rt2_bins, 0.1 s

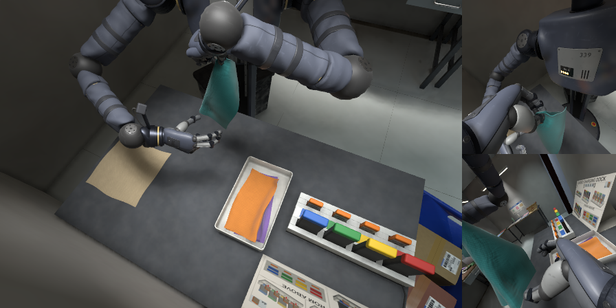R 383 -72 257, -71 62 -33, 66 75 0, 80, tips 15 -1 124, 24 94 125, 6 94 125, -10 40 66, -21 39 60. L 312 -19 453, -27 21 -94, 62 78 0, 0, tips 14 -43 123, 23 -56 125, 6 -57 125, -10 -43 56, -22 -42 51. Base. Camera 820 71 891, -47 -9 -88, -7 100 -6

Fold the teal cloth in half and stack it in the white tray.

0 129 126 128 129 128 126 43 128 128 128 128 128 128 128 128 128 128 128 128 128 128 128 128 128 128 128 128 128 255 128 128 128 128 128 128 128 128 128 128 128 128 128 128 128 128 128 128
